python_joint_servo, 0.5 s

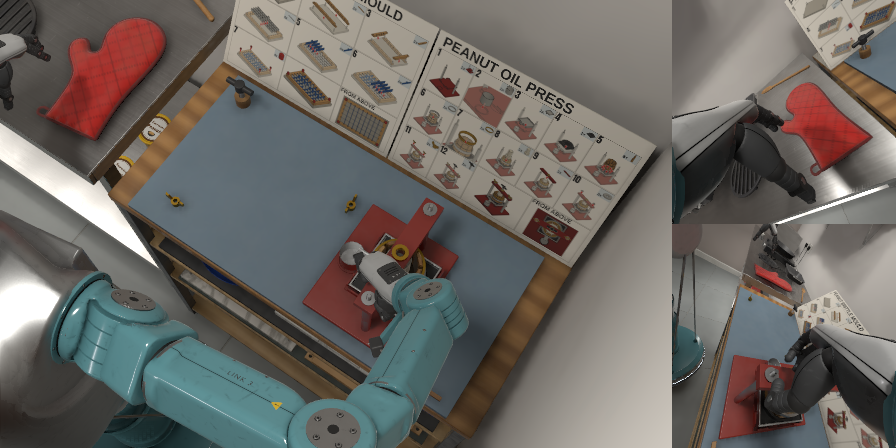R joints 35 109 -63 103 148 -49 -82, 292 -473 222, -6 8 -100, 64 77 3, 19, tips 17 23 107, 17 71 108, 7 44 72. L joints 12 39 -10 131 28 -92 31, 415 281 192, 0 0 -100, -100 0 0, 96, tips 15 12 123, 21 -106 124, 4 -106 125. Torso joints 432. Base. Camera -57 -578 1387, 34 16 -92, 42 -91 -1
right.servo_j([0.613, 1.898, -1.095, 1.804, 2.577, -0.851, -1.427])
right.gripper.move(0.019)
right.move_thumb(0.017, 0.023, 0.107)
right.move_index(0.017, 0.071, 0.108)
right.move_middle(0.007, 0.044, 0.072)
left.servo_j([0.206, 0.682, -0.168, 2.282, 0.490, -1.597, 0.535])
left.gripper.move(0.096)
left.move_thumb(0.015, 0.012, 0.123)
left.move_index(0.021, -0.106, 0.124)
left.move_middle(0.004, -0.106, 0.125)
torso.move(0.432)
base.move(0.000, 0.000, 0.000)

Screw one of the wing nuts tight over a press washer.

right.servo_j([0.621, 1.916, -1.074, 1.812, 2.577, -0.873, -1.405])
right.move_middle(0.007, 0.044, 0.074)
